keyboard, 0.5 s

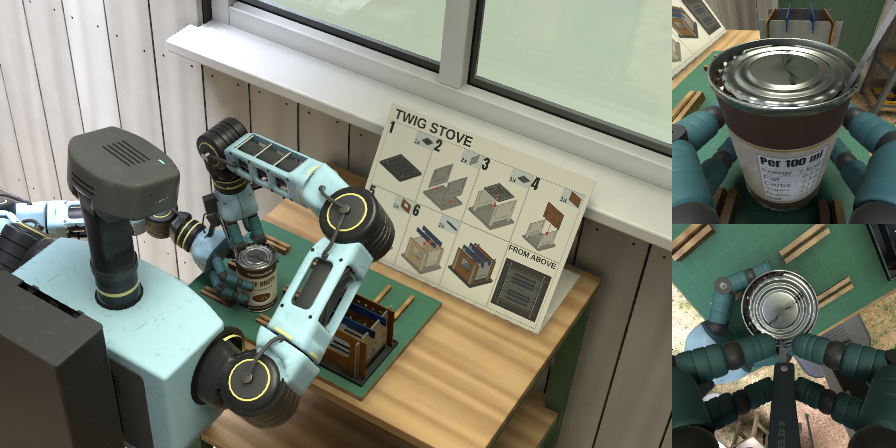R -143 1248 1396, 10 99 3, 40 -1 -92, 9, tips 19 -12 109, 19 13 109, -19 13 109, -19 -13 109. L -121 1349 1408, 84 26 -48, -50 0 -87, 64, tips 18 40 131, 19 -40 131, -19 -42 132, -19 42 131. Base. Camera 1415, 1 65 76, 100 -2 0

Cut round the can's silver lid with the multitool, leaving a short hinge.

R> a1 r19 s2 q6 L> x15
